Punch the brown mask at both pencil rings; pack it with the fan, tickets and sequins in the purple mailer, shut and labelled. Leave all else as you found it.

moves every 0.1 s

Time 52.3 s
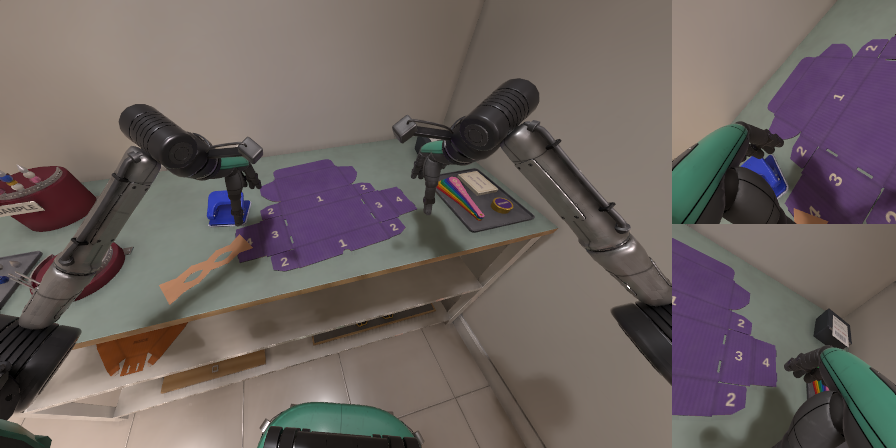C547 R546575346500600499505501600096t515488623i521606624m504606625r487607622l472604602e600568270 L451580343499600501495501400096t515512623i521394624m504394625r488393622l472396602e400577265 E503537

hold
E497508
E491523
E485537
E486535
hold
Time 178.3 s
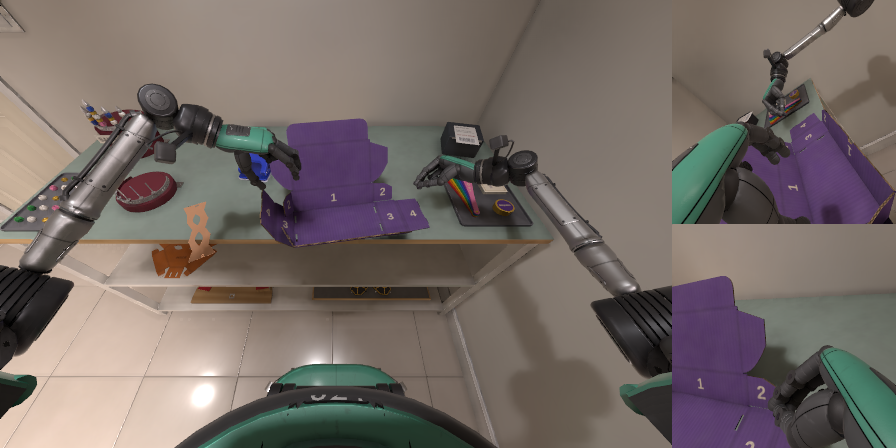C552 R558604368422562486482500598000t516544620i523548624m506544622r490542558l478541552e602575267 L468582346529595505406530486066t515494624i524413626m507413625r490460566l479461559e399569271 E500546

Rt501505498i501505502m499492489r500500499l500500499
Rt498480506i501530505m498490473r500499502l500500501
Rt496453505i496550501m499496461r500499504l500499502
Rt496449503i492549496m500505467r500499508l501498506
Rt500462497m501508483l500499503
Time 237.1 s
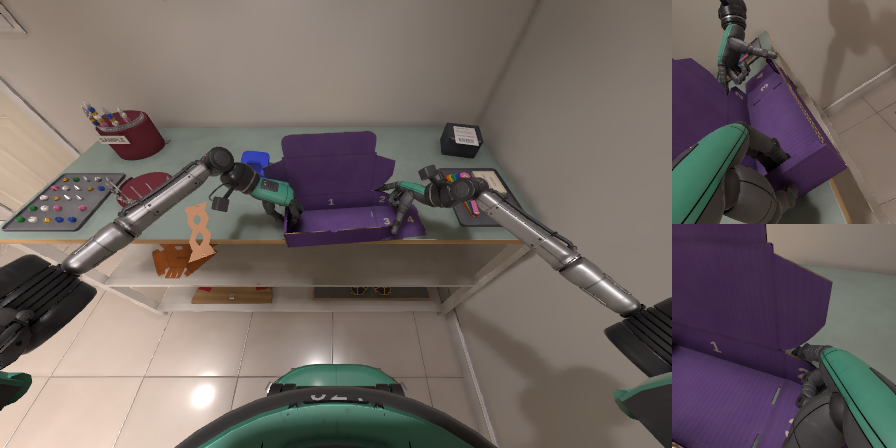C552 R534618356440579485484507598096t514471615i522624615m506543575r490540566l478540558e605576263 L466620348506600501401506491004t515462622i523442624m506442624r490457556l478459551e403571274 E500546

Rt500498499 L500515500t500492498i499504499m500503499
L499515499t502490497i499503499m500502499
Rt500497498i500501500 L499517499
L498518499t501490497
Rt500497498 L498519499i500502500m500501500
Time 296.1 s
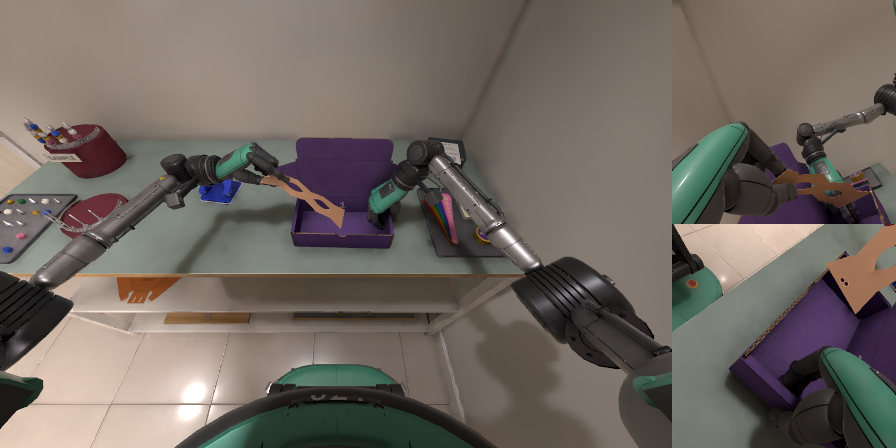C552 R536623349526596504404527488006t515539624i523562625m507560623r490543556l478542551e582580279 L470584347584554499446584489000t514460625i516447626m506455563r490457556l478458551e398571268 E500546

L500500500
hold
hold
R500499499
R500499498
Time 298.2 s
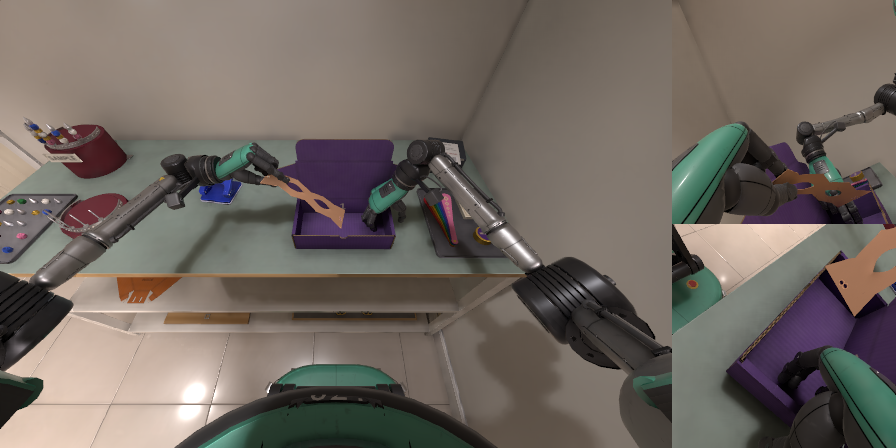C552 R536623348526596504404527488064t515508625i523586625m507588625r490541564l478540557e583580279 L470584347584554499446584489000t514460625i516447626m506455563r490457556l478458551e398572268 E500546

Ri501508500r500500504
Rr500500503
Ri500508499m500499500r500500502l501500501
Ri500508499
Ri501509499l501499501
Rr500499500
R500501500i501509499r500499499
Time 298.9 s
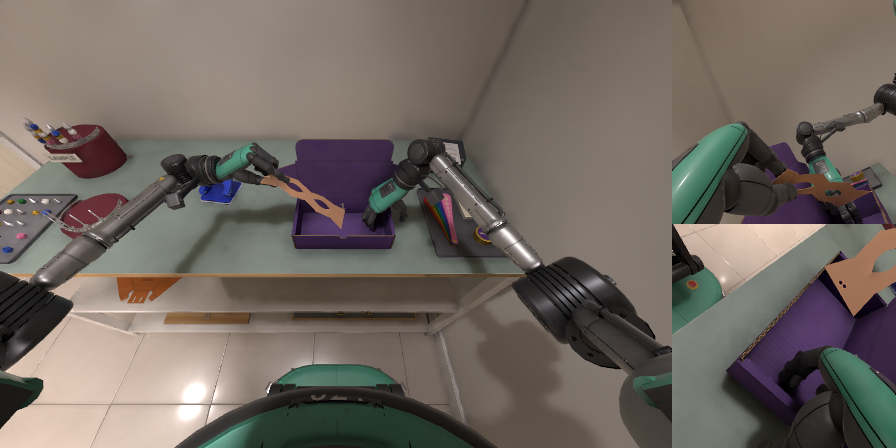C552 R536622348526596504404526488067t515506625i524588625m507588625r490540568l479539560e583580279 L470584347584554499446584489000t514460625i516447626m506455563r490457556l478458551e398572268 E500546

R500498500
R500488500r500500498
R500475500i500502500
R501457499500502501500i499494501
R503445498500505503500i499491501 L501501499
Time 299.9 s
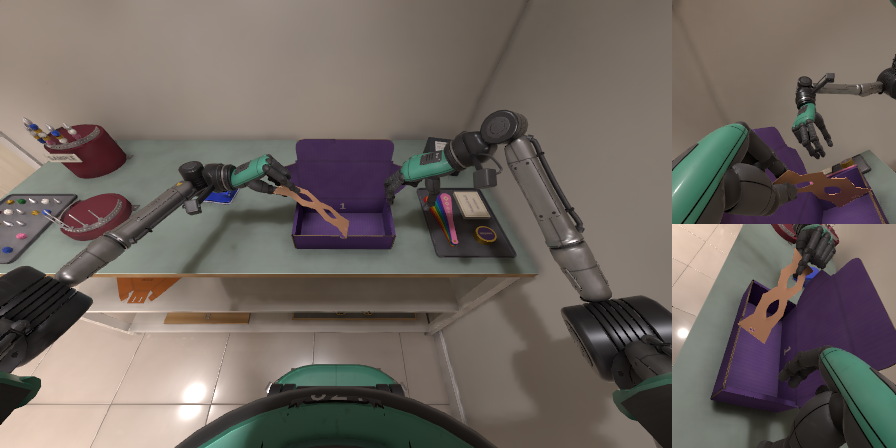C552 R545596342499600503408498540067t515506625i523588625m507588625r490540567l479539560e597583263 L476594348581559497441580489000t514460625i516447626m506455563r490457556l478458551e402574271 E500546

R540499492503545508500e517513447 L516525501499501507500
R544501496502546504500e509510456 L516525499499500508500
R546503498501547501500e504508464 L517525499499500509500
R548507499499547500500e500508472 L519523499499500510500t503482493i503518493
R550511499498546500500e495509480 L521522500498500511500i503519493
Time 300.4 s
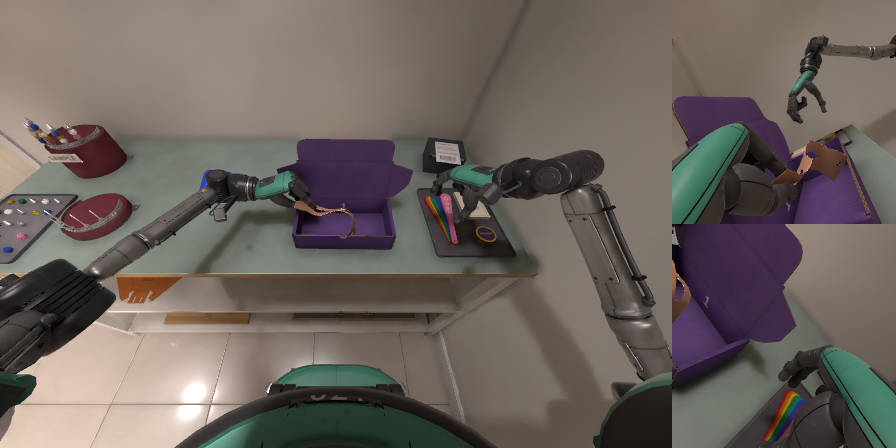C552 R568597340496600508469491595067t515506625i523588625m507588625r490540567l479539560e602588241 L484607348571570495430570488000t515460625i518447626m506455563r490457556l478458551e407575274 E500546

R553517499497546500500 L522521499498500510500t502481493
R554523499496546501500 L521519500499500508500
R555526499495547501500 L514511500i498518492
R551525500495544501500 L505503500500500502500t500479492
R532516500497528500500 Li499519492
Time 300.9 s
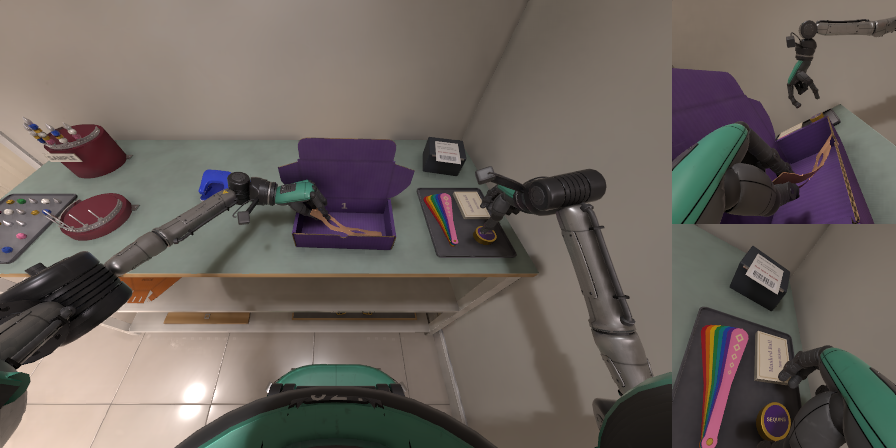C552 R596608340497600502549499587067t515506625i523588625m507588625r490540567l479539560e596593238 L492615348563578493422562487000t516460625i520448626m506455563r490457556l478458551e411575277 E500546

R512507499 Lt501479492i500520491
hold
hold
hold
Li502521491
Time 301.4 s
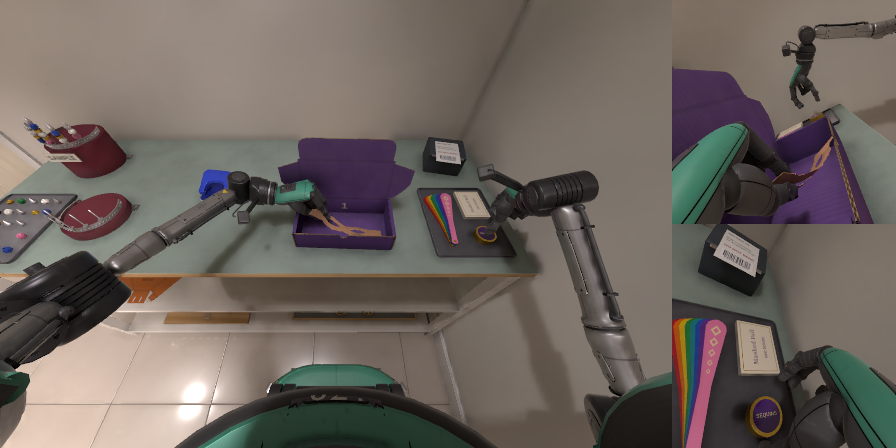C552 R599610339498600501557500582067t515506625i523588625m507588625r490540567l479539560e595593239 L492615348563578493422561487000t515460625i518447626m506455563r490457556l478458551e411575277 E500546

L501500499500497499500
L501500498500493498500
L502500497500490498500
L502500497501489498500
R500500500 L502500497501492498500
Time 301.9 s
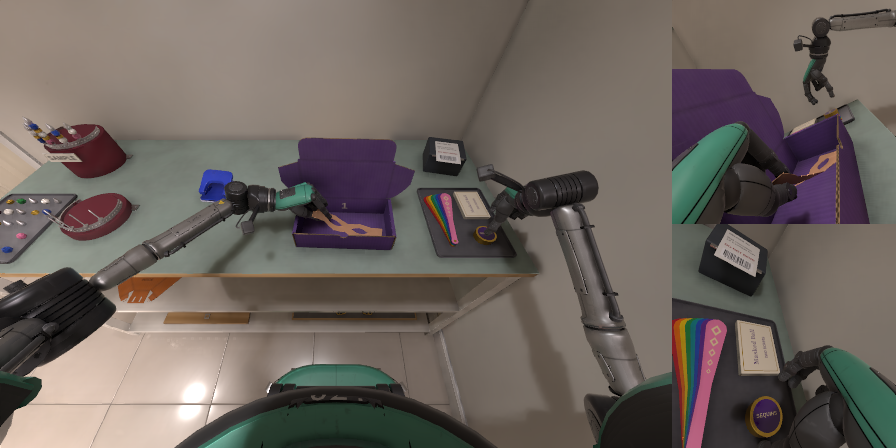C552 R599610340498600501557500582067t515506625i523588625m507588625r490540567l479539560e595593239 L493615347565576503427564476000t513460625i516447626m506455563r490457556l478458551e407577272 E500546

L501500498500496499500
hold
hold
hold
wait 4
R504511501t500498500i500502500m500502500 Lt503482493i503518493m500500501r500500501l500500501
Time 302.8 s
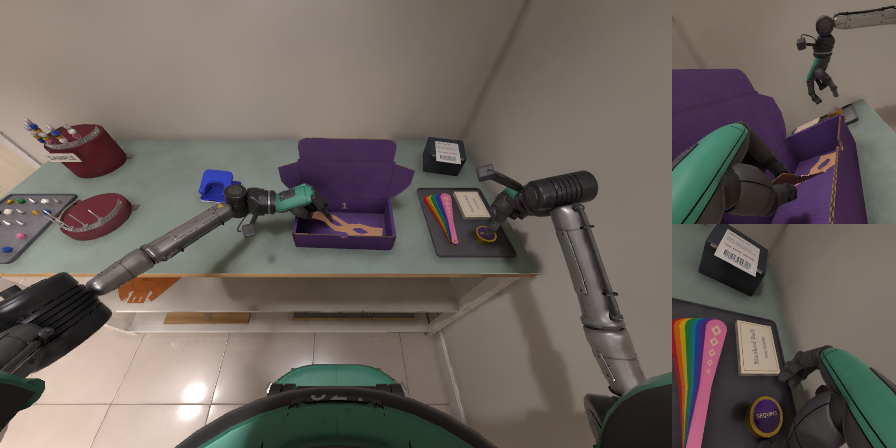C552 R599610340498600501557500582067t515506625i523588625m507588625r490540567l479539560e595593239 L493615347566575504428564475000t513460625i517447626m506455563r490457556l478458551e406577270 E500546

R508523502 Lt502494497i501506497m500501505r500502503
R507530501i500501500 Lt501507499i498492499m500502510r500501505l501502505
R504529500 Lt499511499i495486500m500500508r500501505l501502508
R501523500 Lt501513500i497486500m500500506r500501504
R500516500 L498498499t500508500i499492500r500500502l500501504
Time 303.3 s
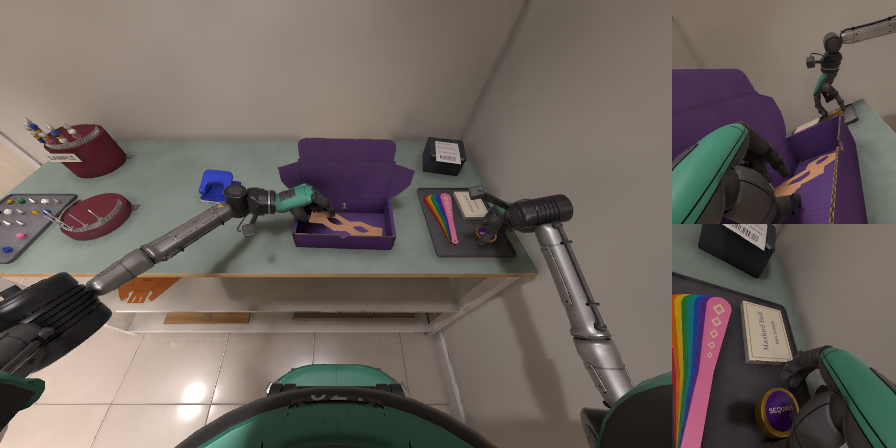C552 R601623340498600501557500582070t515504625i523589626m507589625r490540567l479539560e593595236 L493615347566575504428564475009t515470624i515436626m506456572r490459562l479461558e406577270 E500546

R499508500 L488491498500503501500t500502500i500498500r500500502
L478485498500505501500r500500502
L471481498500506500500r500500502
L470482498500507500500r500500502
L470482499500507499500
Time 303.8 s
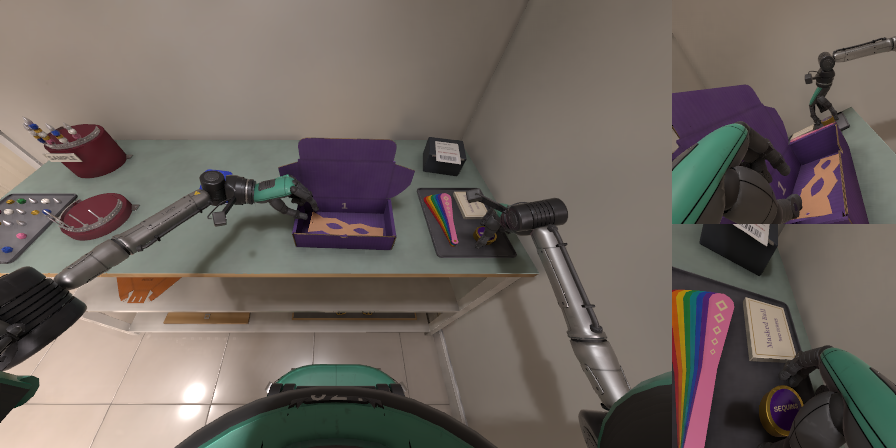C552 R601625340498600501557500582070t515504625i523589626m507589625r490540567l479539560e593595235 L481607346565576498425564482012t515472624i515434626m506456574r490459565l478461560e401573270 E500546

L470482500500507498500r500501501
L470482500500506497500
L470481501501505496500
L471482501500505496500
L473484501500504496500
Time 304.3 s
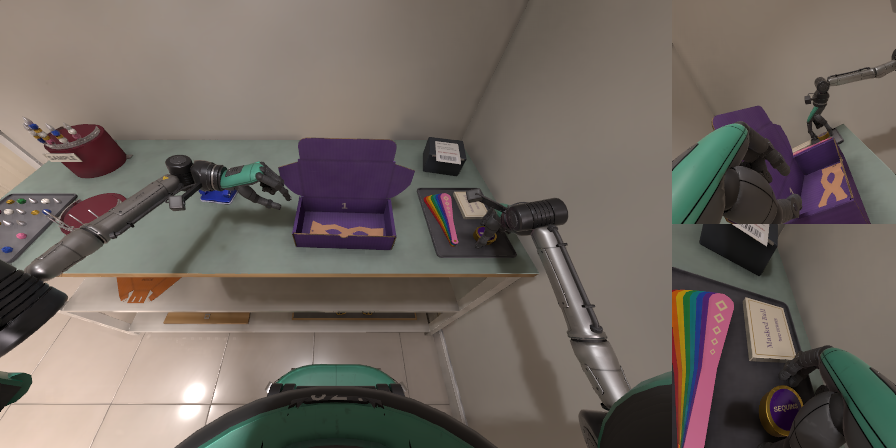C552 R601625340498600501557500582070t515504625i523589626m507589625r490540567l479539560e593595235 L465597346569572492428568490012t515472624i515434626m506456574r490460566l478461560e397568270 E500546

L483489501500503497500
hold
hold
hold
Rt500502500i500498500m500497500
Rt500504500i500496500m500495500
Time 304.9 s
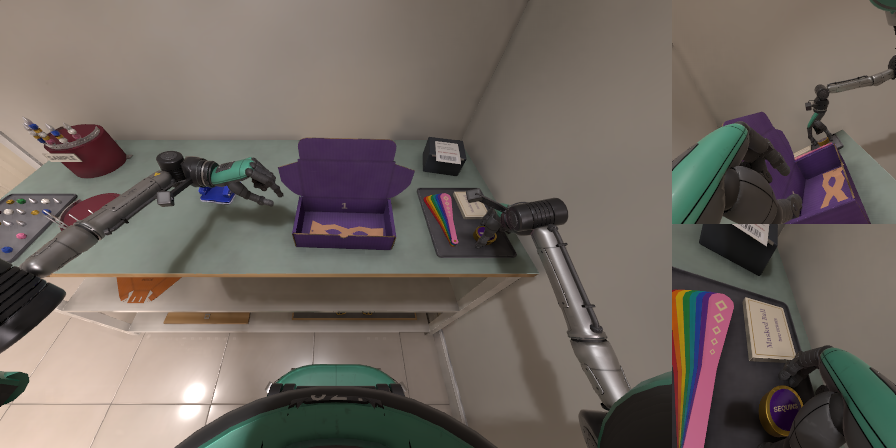C552 R601625340498600501557500582070t515504625i523589626m507589625r490540567l479539560e593595235 L462596346570571491429570491012t515472624i515434626m506456574r490460566l478461560e397567271 E500546

Ri500496500m500495500
Rt500504500i500495500m500495500
Rt500504500i500496500m500495500
Ri500495500m500495500
Rt499504500i500495500m500495500
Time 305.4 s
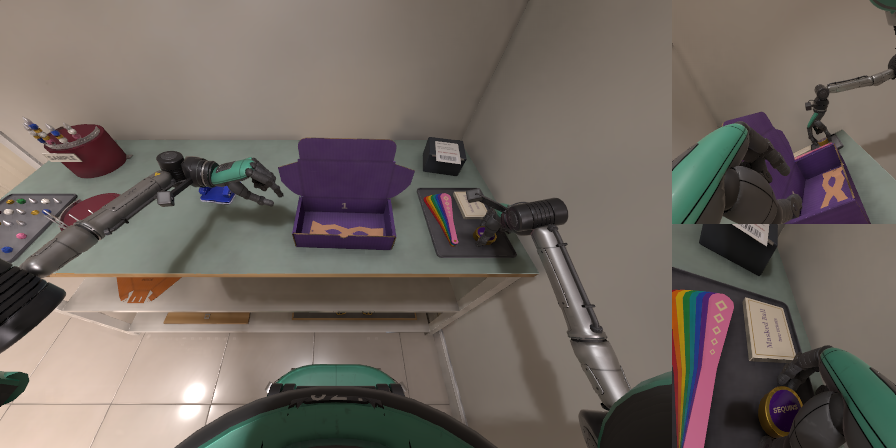C552 R601625340498600501557500582057t516510625i523582626m507582625r490540567l479539560e593595235 L463596346570571491429570491012t515472624i515434626m506456574r490460566l478461560e397567271 E500546

Rt499504500i500495500m500495500
Rt500504500i500495500m500495500
Rt500499500i500495500m499500500
Ri500495500m500501500
Ri500495500
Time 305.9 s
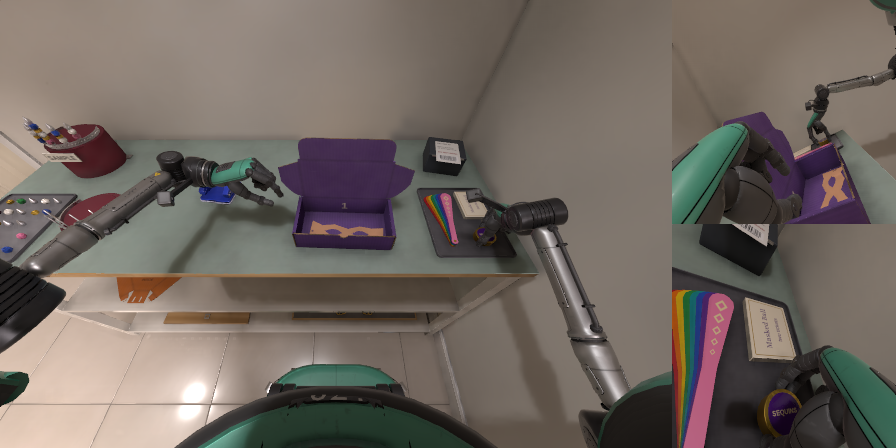C552 R601625340498600501557500582049t515512625i523574626m506578625r490540567l479539560e593595235 L463596346570571491429570491012t515472624i515434626m506456574r490460566l478461560e397567271 E500546

Ri500495500
Rt500503500i500499500m500499500
Rt501509499i500498499m500496499r500500498l500500499
Rt501514499i500495499m500494499r500500497l500500497
Rt501514498i499493498m500494498r500500497l501500497
Rt501514498i499491498m500493498r500500497
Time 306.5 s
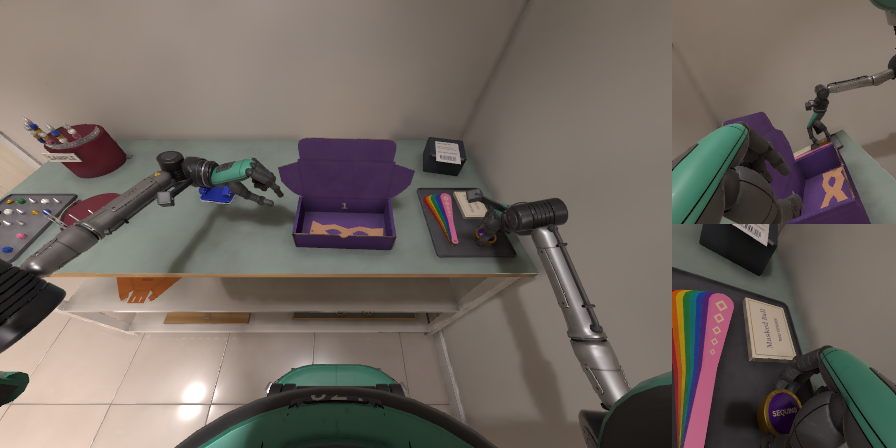C552 R601625340498600501557500582045t515514624i524572625m507576625r490540564l479539557e593595235 L463596346570571491429570491012t515472624i515434626m506456574r490460566l478461560e397567271 E500546

Rr500500497l501501498
Rr500500497l500500498
Rr500500497l500500498
Rm499493499r500500497l500500498
hold
Rr500501498l500501498
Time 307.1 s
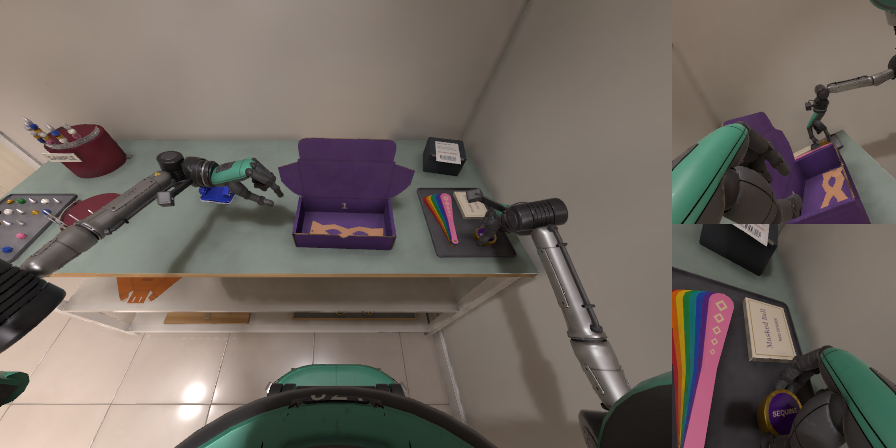C552 R601625340498600501557500582045t515514624i524571625m506576625r490540559l479540553e593595235 L463596346570571491429570491012t515472624i515434626m506456574r490460566l478461560e397567271 E500546

hold
R501498500
R501493500r500501499l500501499
R498486500500499500500
R490472501500494500500
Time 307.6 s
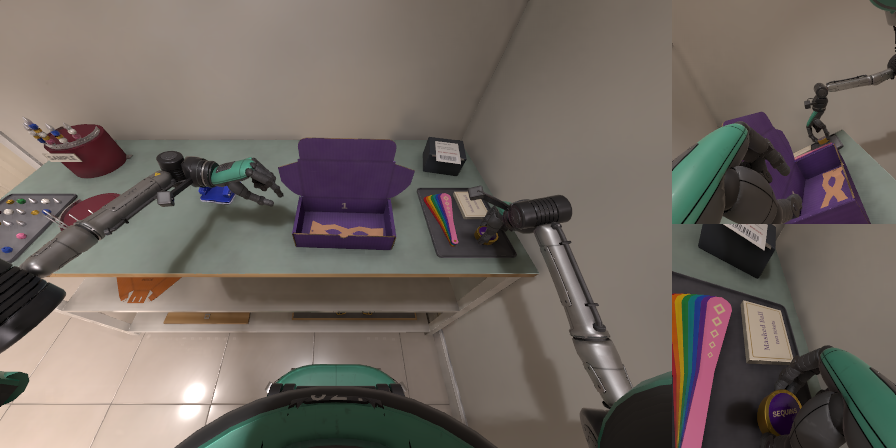C552 R601623340498600501557500582045t515514624i524571625m506576625r490541557l478541552e593595236 L463596346570571491429570491012t515472624i515434626m506456574r490460566l478461560e397567271 E500546

R478461501500487500500r499501499l500501499
R462466502500481500500
R448479503499479500500
R442487504499479500500t500514499r500502499
R441488504500480501500
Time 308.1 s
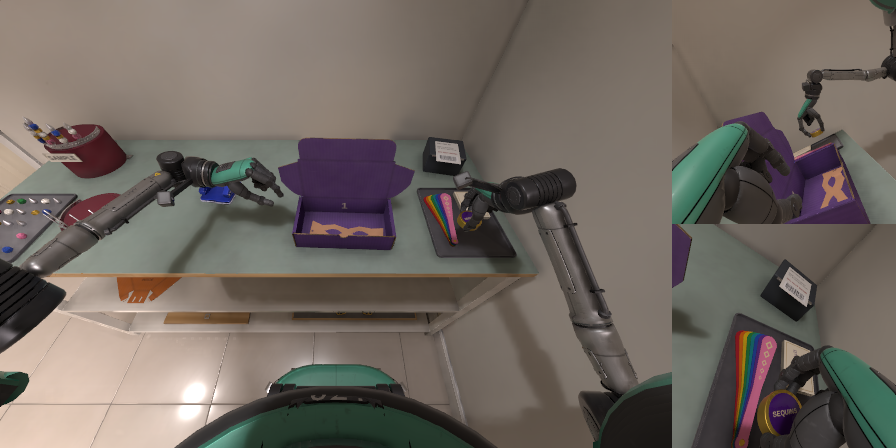C552 R580608342499600500528500596045t515513624i524571625m506576625r490542556l478542551e595593241 L463596346570571491429570491012t515472624i515434626m506456574r490460566l478461560e397567271 E500546

R441488503500483501500
R440488503500487501500
R440489503500492501500
R441489503500495501500
R441492504500496501500
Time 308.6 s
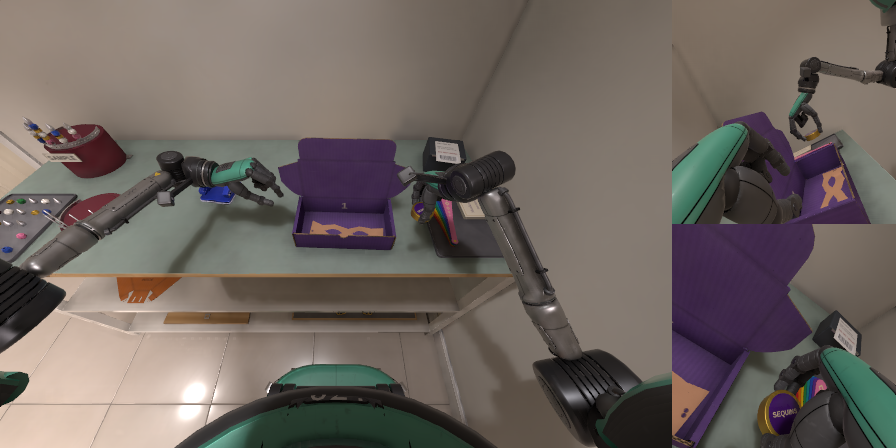C552 R549602343498600500507500600045t515513625i524571625m506576625r490543556l478542550e585595253 L463596346570571491429570491012t515472624i515434626m506456574r490460566l478461560e397567271 E500546

R441497506500497501500
R443506508
R448517509e473501514
R465535507501499500500
R484547503
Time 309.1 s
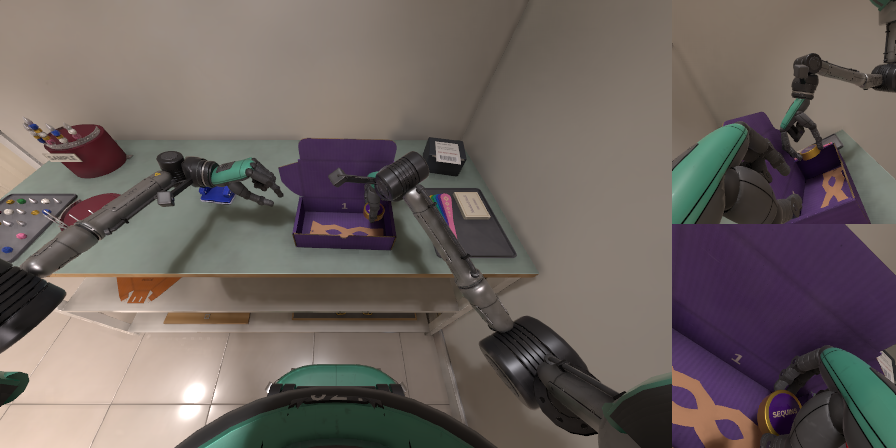C552 R523606346498600500504500600045t515513625i524571625m506576625r490543556l478542550e571596261 L463596346570571491429570491012t515472624i515434626m506456574r490460566l478461560e397567271 E500546

R496541500
R500526499500500501500
R501518499
R501516500
R501510500
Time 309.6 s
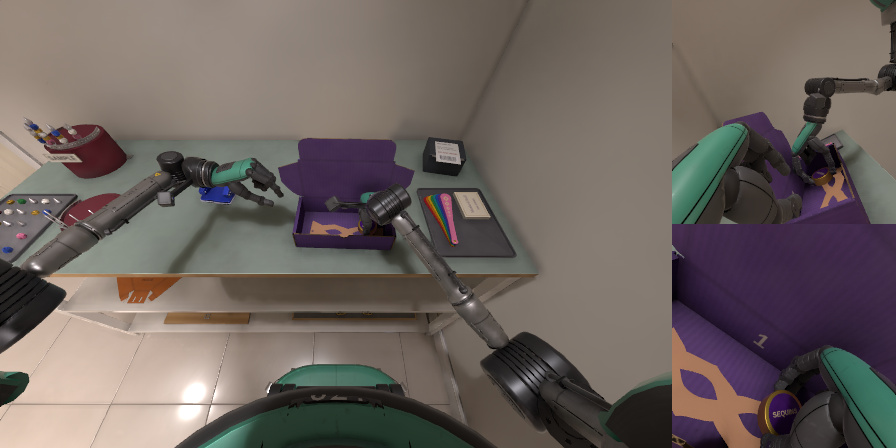C552 R521623347498600500503500600045t515513625i524571625m506576625r490543556l478542550e571598256 L463596346570571491429570491012t515472624i515434626m506456574r490460566l478461560e397567271 E500546

hold
hold
hold
Rt501511499i499495499m501495499 L483488493502493501500
Rt500504500i500498500m500498500 L466476487503487501500
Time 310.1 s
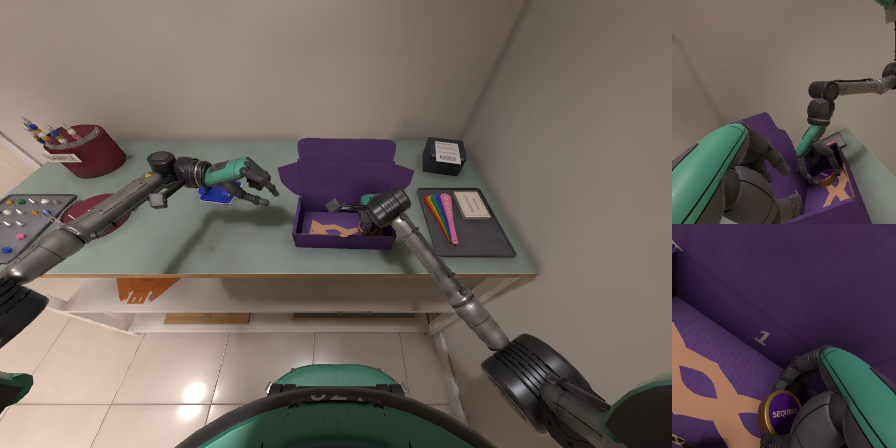C552 R521625347498600500503500600045t515513625i524571625m506576625r490543556l478542550e571598255 L458593344570571497429569488012t515472624i515434626m506456574r490460566l478461560e394566268 E500546

R499499499t500499500i500501500m500501500 L457470483503484501500
R499498498t500499500i500501500 L457472484503485501500
R500490499t500498500i500502500m500502500 L456476487503485501500
R501479500t500498500i500502500m500502500 L455480491503484501500
R501461499t500495500i500507500m500506500r500499501l500499501 L453484494503484501500
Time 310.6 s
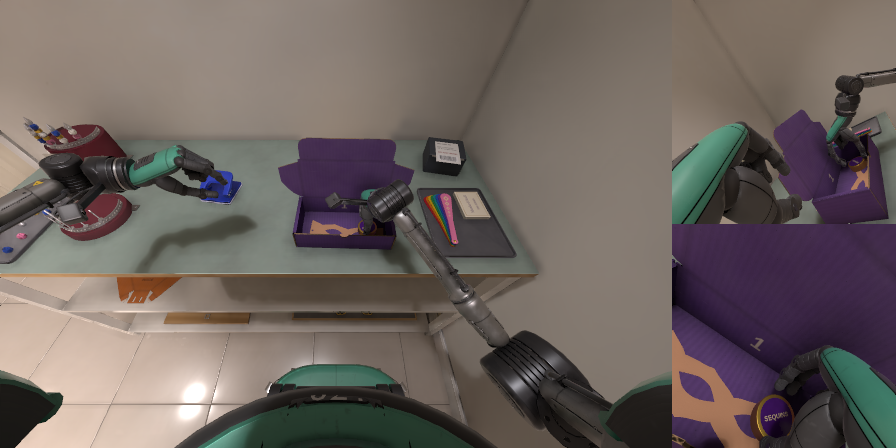C552 R521619347498600500503500600051t514510625i524574625m506578625r490543556l478542550e571598257 L434580338566572521433569472012t515472624i515434626m506456574r490460566l478461560e377551245 E500546

R504448495500502500500t500491500i500515500m500511500r500499502l501497503 L451486496503485501500
R520452492500511500500t500487500i500519500m500515500r500499505l500499504 L450487496503485501500
R539467491500520500500t501487500i500518500m500515500r500497505l501498504 L454488496503486501500
R553484491500526500500t501493500r500498506l501499505e514500493 L472493498502491501500
R560497492500529500500r500499505e516501488 L491497500
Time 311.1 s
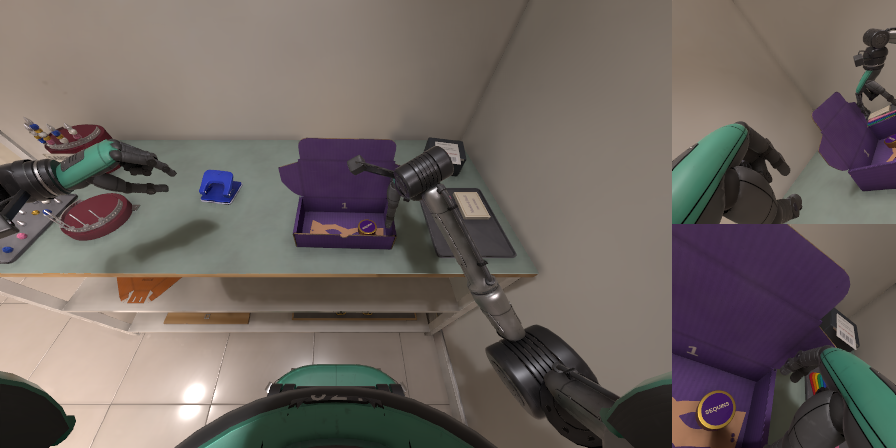C552 R535601343498600501527499596088t515494625i524597626m506597626r490540562l479539556e574597259 L414575337558572538440570461012t515472624i515434626m506456574r490460566l478461560e373530235 E500546

R563505495500531500500l500501503e514502487
R563506500500532500500r500500502l500500502e510500492
R561507509500532500500 L500500500
R560508519500532499500
R558509525500532499500
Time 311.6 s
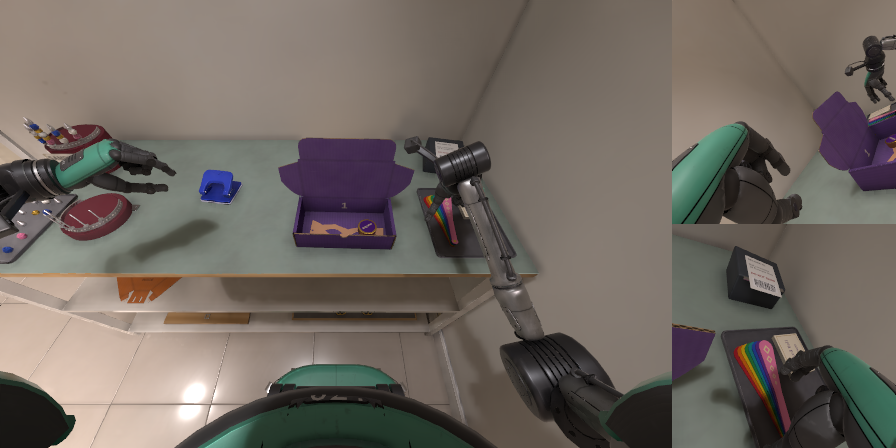C552 R569604347498600503578500562088t515495625i524598626m506598625r490540566l479539559e578596257 L413575337558572538440570461012t515472624i515434626m506456574r490460566l478461560e373530235 E500546

R557509528500532499500 L500500500
R557509529500531499500
R557509529500531499500e500480533
R557509529501531499500e500474536
R553508527501529499500e499470536
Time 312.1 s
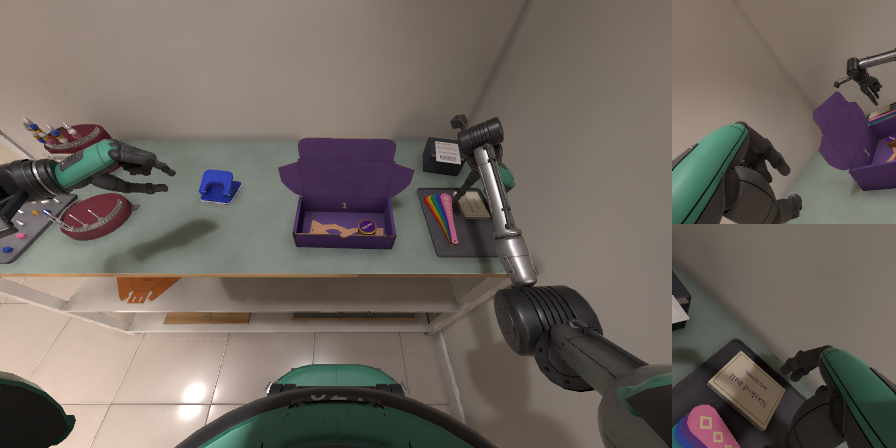C552 R598609362499600503599501511088t515495625i524598626m506598625r490540566l479539559e576587273 L413575337558572538440569461012t515472624i515434626m506456574r490460566l478461560e373530234 E500546

R533505517501519499500
R513502506
hold
hold
hold
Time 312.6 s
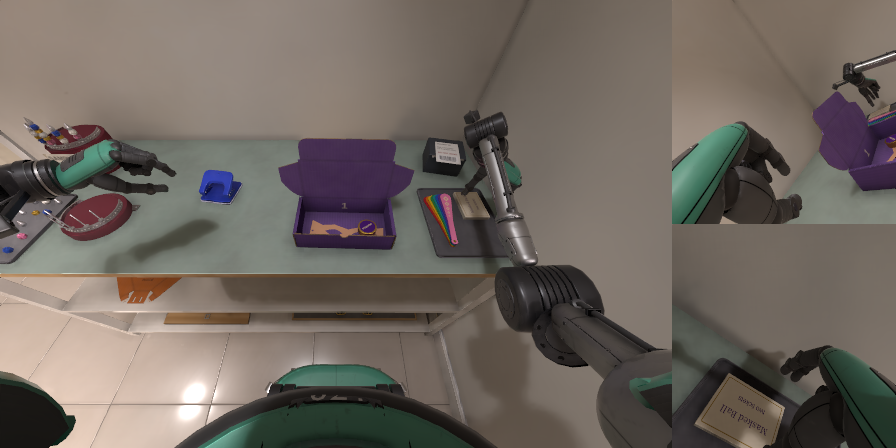C552 R604610366500600503600500500088t515495625i524598626m506598625r490540566l479539559e576582280 L413575337558572538440569461012t515472624i515434626m506456574r490460566l478461560e373530235 E500546

Lt500504501i500494501m500500504
Lt500516502i500481502m499497521
R500500500 Lt500530501i502471501m498475543
Lt500533498i506471498m497447544
Lt500525496i506480496m501448526
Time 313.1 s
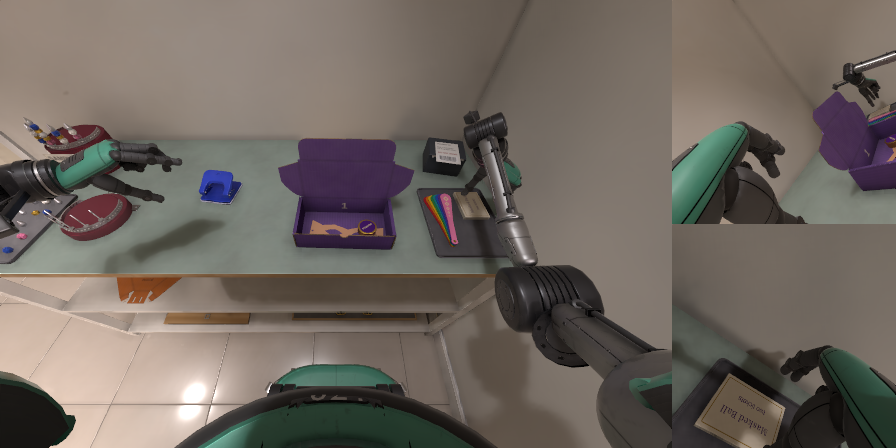C552 R604610365500600503600500500088t515495625i524598626m506598625r490540566l479539559e576582280 L413575337558572538440569461066t515500626i518404627m504432618r490460566l478461560e373530234 E500546

Lt500513497i506490497m502463507
Lm502483501
Lm501492500
hold
L501499501501499500500
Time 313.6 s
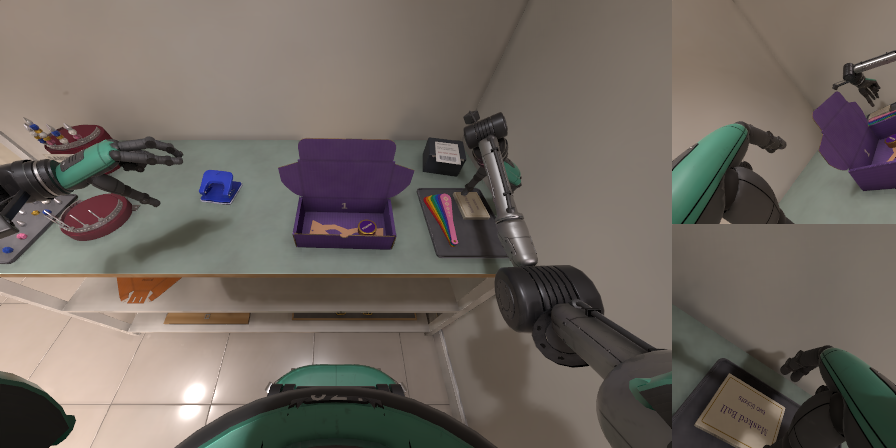C552 R604610366500600503600500500088t515495625i524598626m506598625r490540566l479539559e576582280 L413575337558572538440570461096t515513623i523399626m506394625r490460566l478461560e373530234 E500546

L503496506503498499500
L507491514506495498500
L511486522509492496500
L513481529512488495500
L513478534513484494500
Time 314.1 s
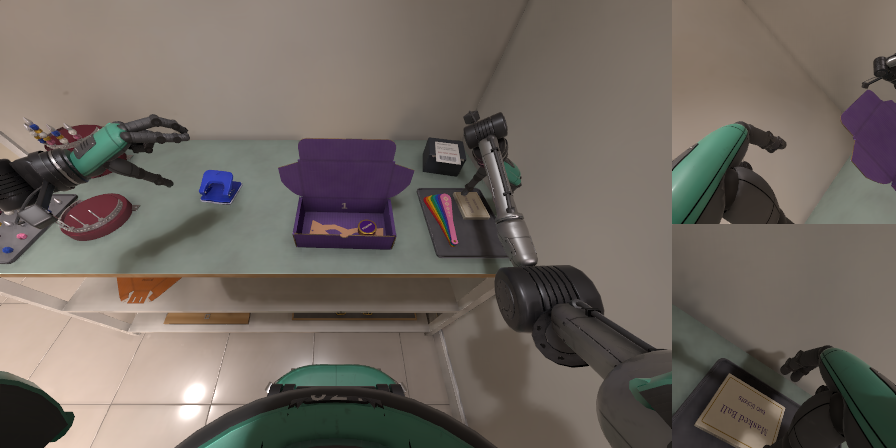C552 R604610366500600503600500500088t515495625i524598626m506598625r490540566l479539559e576582280 L418568349556561556449579464096t515513623i523399626m506393625r490460566l478461560e373534236 E500546

L509476536513480494500e501519502
L503478534510477494500e502523501
L496483530505475494500e503527498
L492487524500475496500e504527495
L489499514493477498500e505529492
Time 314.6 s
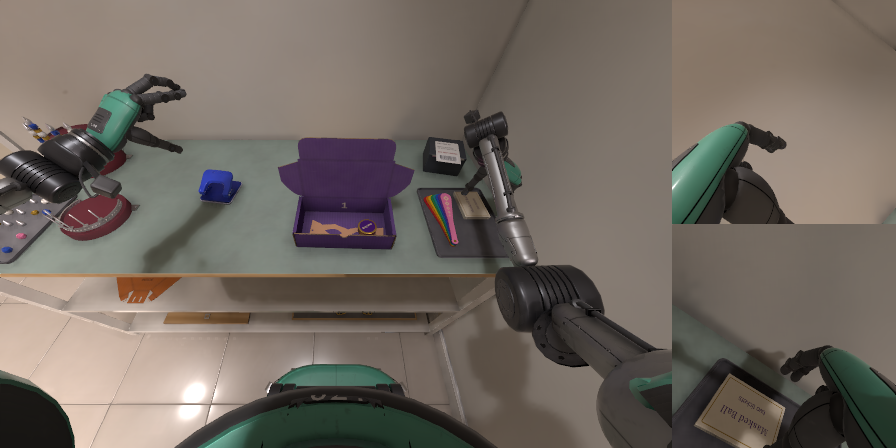C552 R604610365500600503600500500088t515495625i524598626m506598625r490540566l479539559e576582279 L417558365532551580473586456096t515513623i523399626m506393625r490460566l478461560e374545236 E500546

L488507503488482500500
L490515492484487501500e507530485
L494517482482493502500e508528483
L499518473481499503500e509525481
L502516467483504505500e508519480
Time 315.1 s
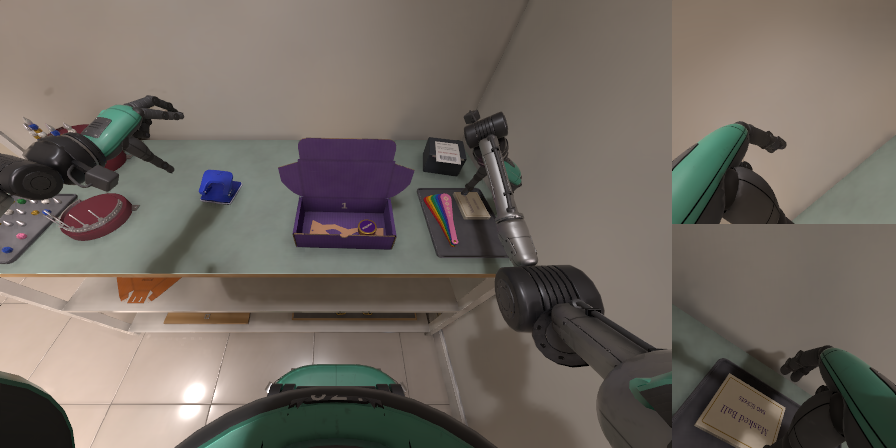C552 R604610365500600503600500500088t515495625i524598626m506598625r490540566l479539559e576582279 L413566358519572567480569431096t515513623i523399626m506393625r490460566l478461560e378559228 E500546

L504514464485507505500e508516481
L506511465487510504500e507513483
L506507468490510504500e506509486
L505505474493509503500
L504503481495507502500
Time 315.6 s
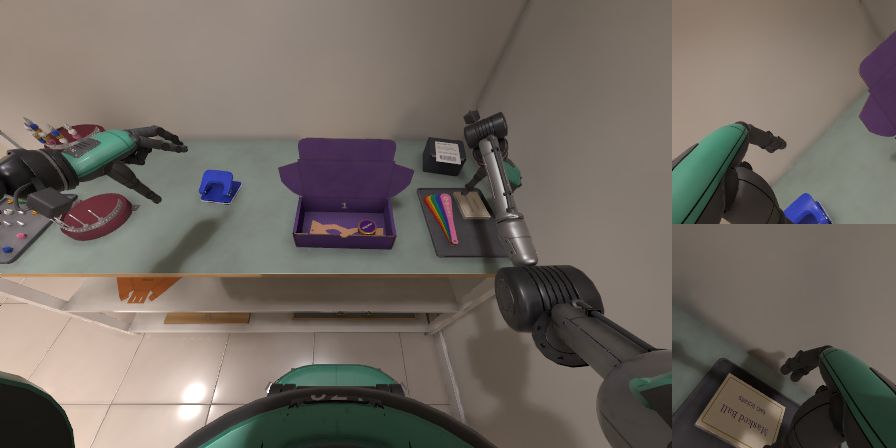C552 R604610365500600503600500500088t515495625i524598626m506598625r490540566l479539559e576582280 L416572340522585548464552423096t515513623i523399626m506393625r490460566l478461560e382566219 E500546

L503501490497505501500
L501500496
hold
hold
R500501500
R499510502
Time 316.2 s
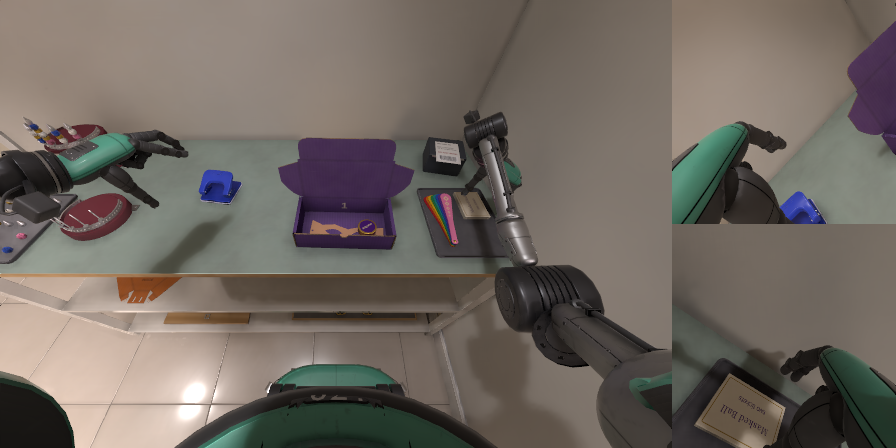C552 R604610366500600503600500500088t515495625i524598626m506598625r490540566l479539559e576582280 L416572337523587544461550423096t515513623i523399626m506393625r490460566l478461560e382566218 E500546

R499520503
R499525502
R499525501500499500500
R500520500
R500515499
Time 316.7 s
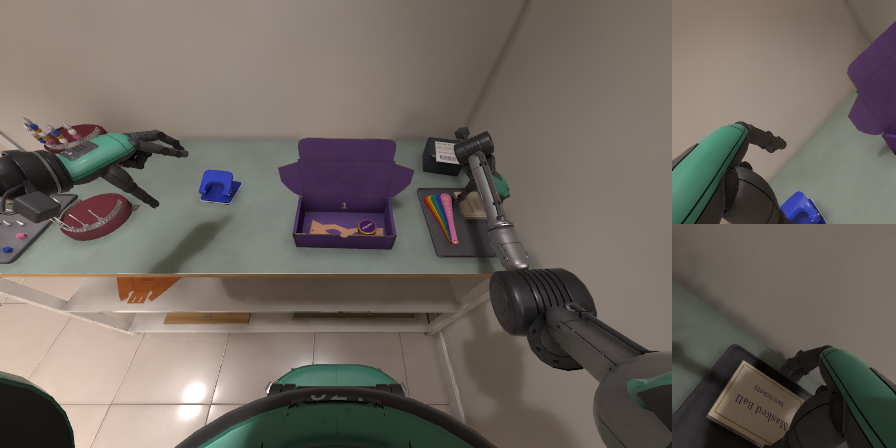C552 R603621366500600503600500500088t515495625i524598626m506598625r490540566l479539559e574583279 L416572337523587544461550423096t515513623i523399626m506393625r490460566l478461560e382566218 E500546

R500508499
hold
hold
hold
Rt500503500i500495500m500495500
hold
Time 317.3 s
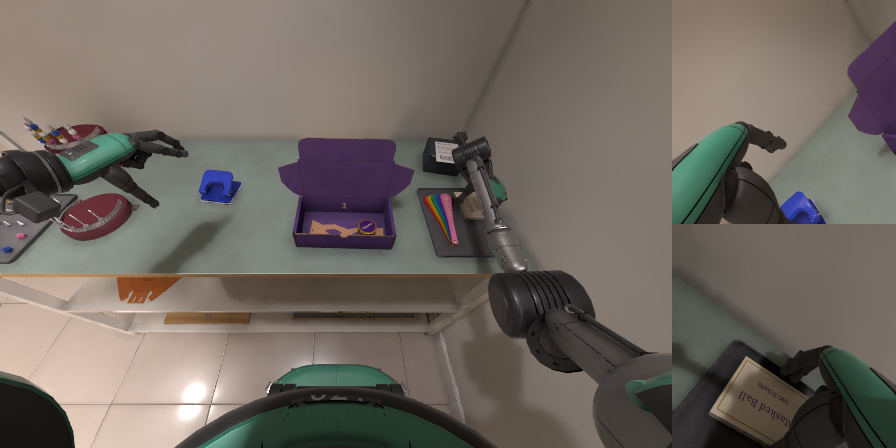C552 R603624366500600503600500500084t515497625i524595626m506596625r490540566l479539559e574584278 L416572337523587544461550423096t515513623i523399626m506393625r490460566l478461560e382566218 E500546

Ri500496500
Rt500502499
hold
Rt500499500m500499500
Rt500506501i500496500m500496500r500500499l500500499
Rt499502500i500499500m500499500r500500501l501500500
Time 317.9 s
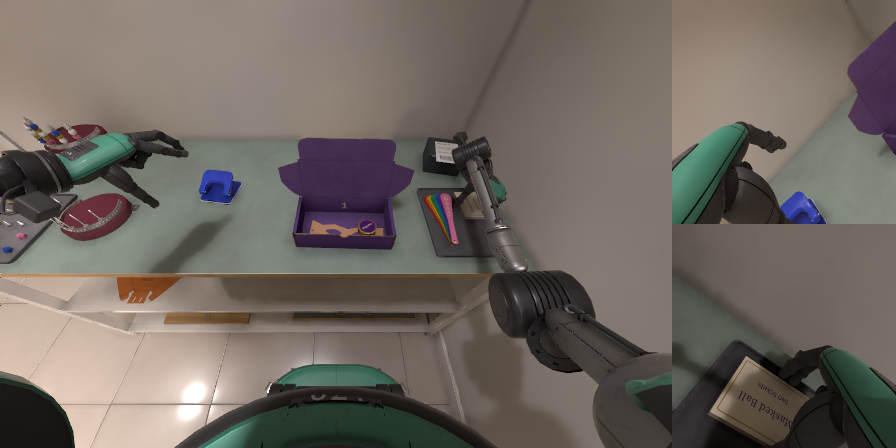C552 R603624366500600503600500500078t516499625i524592626m506592625r490540566l478539559e574584278 L416572337523587544461550423096t515513623i523399626m506393625r490460566l478461560e382566218 E500546

Ri500501500m500501500
Rr500500501l500500501
Rt500499500
R501500500
hold
R500502500
